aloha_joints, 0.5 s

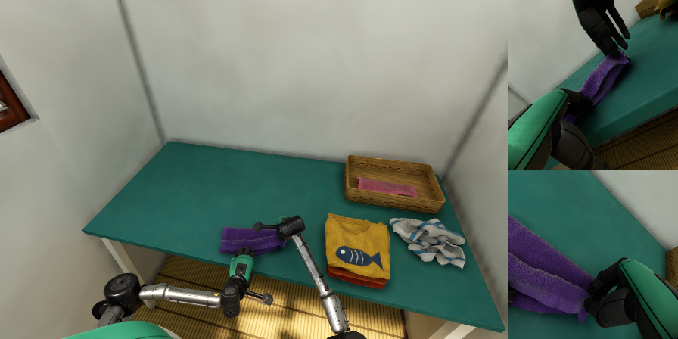R joints 95 23 -57 73 53 -77 26, 723 -83 848, -1 3 -100, 97 26 -1, 0, tips 17 43 122, 21 60 126, 4 58 125, -12 52 122, -28 54 109. L joints 88 25 -82 112 8 -94 86, 606 6 789, 44 6 -90, -89 -12 -44, 96, tips 15 11 123, 21 -105 124, 4 -106 125, -13 -105 122, -28 -103 103. Torso joints 98. Base. Camera 141 -189 1651, 74 25 -62, 30 -95 -4
[1.533, 0.441, -1.425, 1.947, 0.137, -1.641, 1.493, 1.00, 0.015, 0.011, 0.123, 0.021, -0.105, 0.124, 0.004, -0.106, 0.125, -0.013, -0.105, 0.122, -0.028, -0.103, 0.103, 1.655, 0.407, -0.993, 1.272, 0.927, -1.343, 0.454, 0.00, 0.017, 0.043, 0.122, 0.021, 0.060, 0.126, 0.004, 0.058, 0.125, -0.012, 0.052, 0.122, -0.028, 0.054, 0.109, 0.098, 0.000, 0.000, 0.000]

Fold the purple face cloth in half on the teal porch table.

[1.531, 0.441, -1.421, 1.940, 0.149, -1.635, 1.490, 1.00, 0.015, 0.011, 0.123, 0.021, -0.103, 0.125, 0.004, -0.101, 0.126, -0.013, -0.104, 0.122, -0.028, -0.103, 0.103, 1.676, 0.379, -0.991, 1.216, 0.930, -1.339, 0.430, 0.00, 0.016, 0.044, 0.123, 0.021, 0.052, 0.124, 0.004, 0.056, 0.125, -0.012, 0.051, 0.122, -0.028, 0.054, 0.109, 0.098, 0.000, 0.000, 0.000]
